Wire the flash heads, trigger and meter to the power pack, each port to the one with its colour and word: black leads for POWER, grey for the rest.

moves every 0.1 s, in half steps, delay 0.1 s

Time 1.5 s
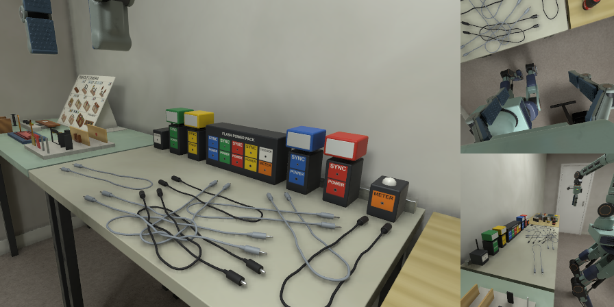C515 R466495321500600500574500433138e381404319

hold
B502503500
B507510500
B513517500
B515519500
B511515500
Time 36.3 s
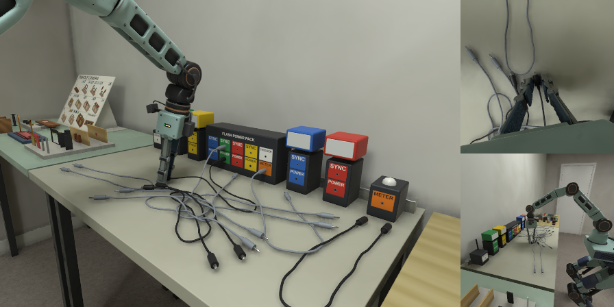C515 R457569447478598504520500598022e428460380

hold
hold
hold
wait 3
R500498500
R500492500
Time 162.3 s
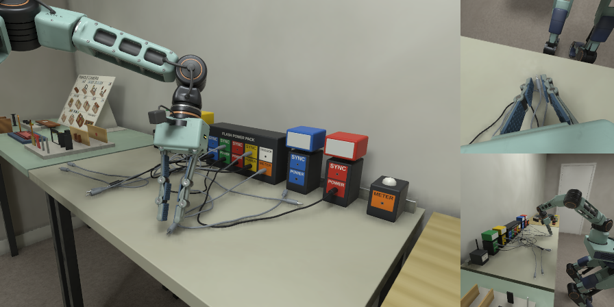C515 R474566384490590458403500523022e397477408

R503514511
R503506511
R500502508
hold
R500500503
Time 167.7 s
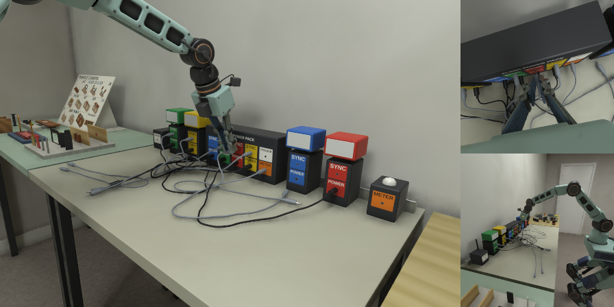C515 R502552462529590532575499434011e417459387

R511500512500500500500e502516515
R511498515e506514511
R512498516e509512508
R514498518e510512507
R512498516
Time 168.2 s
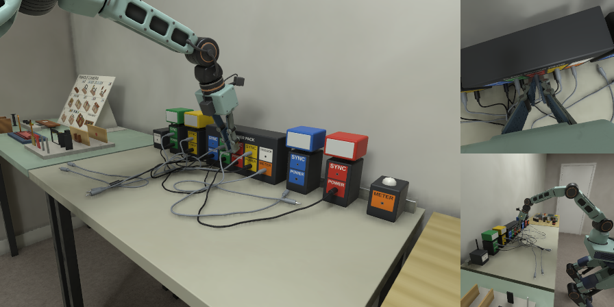C515 R504551464528591531575499434011e418463390

R508498510
R505498507
R500500503
R497500500
R494500497
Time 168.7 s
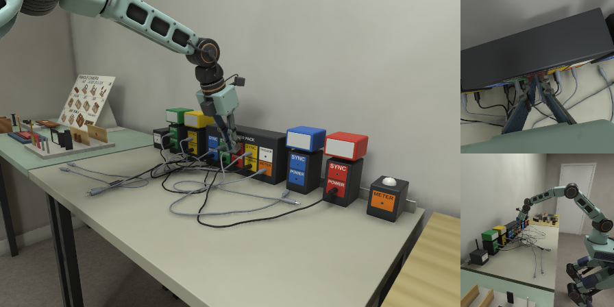C515 R504552465529590532575499434011e418463390

hold
hold
R494498497499500501511
hold
hold
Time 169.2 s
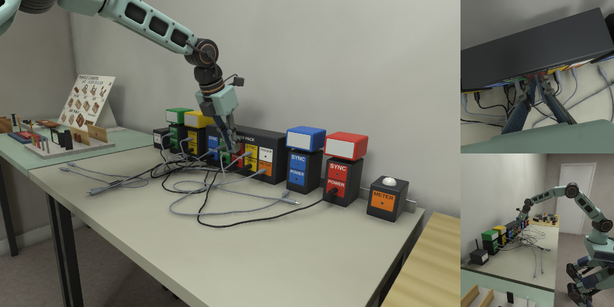C515 R503552464529590532575499434015e418462390

R501502499
R501502499
R498496496
R495488493
R498480485501506499500
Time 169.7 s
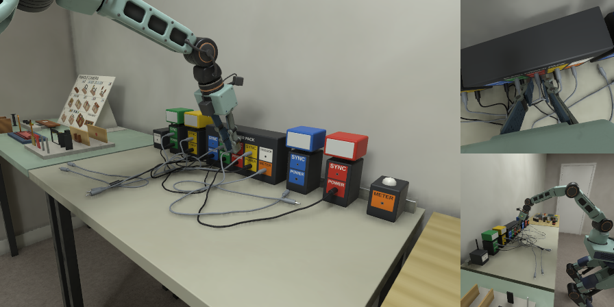C515 R503551464529590532575499434022e417462389

R502474474501512499500
R514474461500522500500
R529480450500532500500
R543490444499540501500
R551496438499546501500
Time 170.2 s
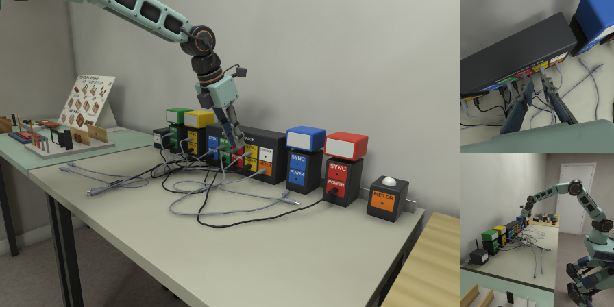C515 R507545454535590526561500420022e414458387

R558500433500550500500
R556500432500548500500
R556500432497548500500
R556502435499548499500
R555504436500548500500
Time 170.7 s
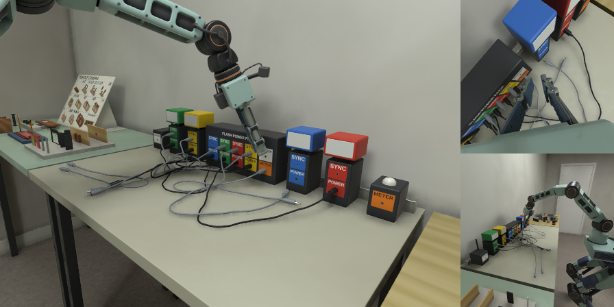C515 R522545436542590508519499402022e415462390

R553506435500550500500
R547520442500548500500
R540534453500548500500
R529546465500544500500
R520548478499536499500
